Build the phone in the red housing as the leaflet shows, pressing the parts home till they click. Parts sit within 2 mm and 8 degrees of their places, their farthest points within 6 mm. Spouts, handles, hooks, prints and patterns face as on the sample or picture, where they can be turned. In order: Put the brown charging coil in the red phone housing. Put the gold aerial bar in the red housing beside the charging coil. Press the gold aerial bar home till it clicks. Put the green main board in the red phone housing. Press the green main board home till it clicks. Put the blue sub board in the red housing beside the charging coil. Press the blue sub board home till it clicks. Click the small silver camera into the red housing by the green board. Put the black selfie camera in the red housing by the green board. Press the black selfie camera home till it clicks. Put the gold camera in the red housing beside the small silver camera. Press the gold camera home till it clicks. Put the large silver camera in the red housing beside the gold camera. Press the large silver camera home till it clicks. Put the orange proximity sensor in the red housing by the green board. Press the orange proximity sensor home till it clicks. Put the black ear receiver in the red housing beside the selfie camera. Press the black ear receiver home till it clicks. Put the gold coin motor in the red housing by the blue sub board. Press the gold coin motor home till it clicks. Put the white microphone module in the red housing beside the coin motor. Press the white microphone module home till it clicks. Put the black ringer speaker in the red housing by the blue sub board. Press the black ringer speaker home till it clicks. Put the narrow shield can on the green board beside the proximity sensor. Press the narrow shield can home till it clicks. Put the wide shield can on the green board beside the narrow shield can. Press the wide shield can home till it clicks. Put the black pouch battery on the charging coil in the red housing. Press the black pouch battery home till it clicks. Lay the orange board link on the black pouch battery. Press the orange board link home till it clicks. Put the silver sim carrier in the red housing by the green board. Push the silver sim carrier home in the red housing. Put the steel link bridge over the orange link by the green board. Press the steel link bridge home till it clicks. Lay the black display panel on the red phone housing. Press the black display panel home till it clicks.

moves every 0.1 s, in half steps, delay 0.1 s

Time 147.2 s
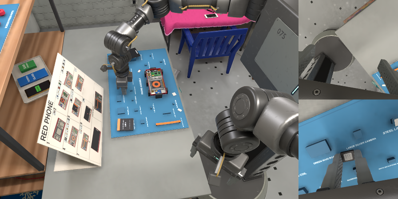C553 R470706415500600500499500600022e509610454 L545651301500600500424500565110e565552250

R502490500e498484500
R504476502e496478504
R516458500500498500500
R536452498500496500500
R560458497500494500500
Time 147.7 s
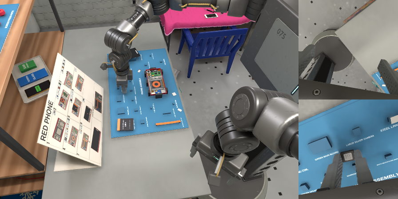C553 R472701415500600500498500600022e509605457 L545651301500600500424500565110e565553250

R578474497500494500500
R594488495500492498500e512486537
R606494494500490498500e512482533
R612498493500490498500e511484529
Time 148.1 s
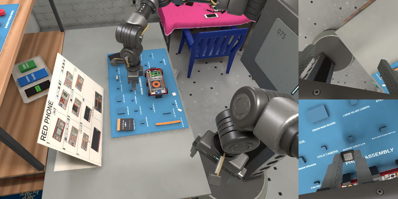C553 R488696415499600500493500600022e512602465 L545650301500600500424500565110e565553250

R614504495500492498500
R604506496500492498500
R592510495500492498500
R572508496500492500500
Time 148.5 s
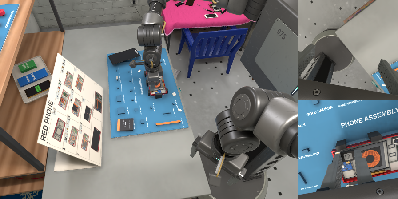C553 R509696414500600500487500599022e513603468 L545650301500600500424500565110e565553250

R554506496e497500490
R530502499e497494492
Re498490496
hold
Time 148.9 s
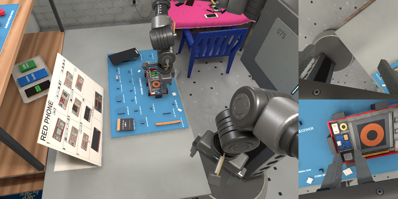C553 R518697413499600500485500599022e513603468 L545651301500600500424500565110e565552250

hold
hold
R502504496
R505508493
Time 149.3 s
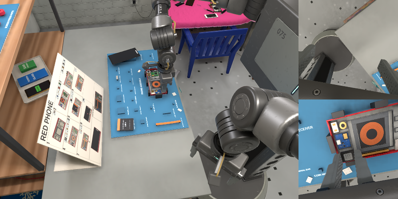C553 R518697413500600500485500599022e513603467 L545651301500600500424500565110e565552250

R505512493
R502512498
hold
R500502502
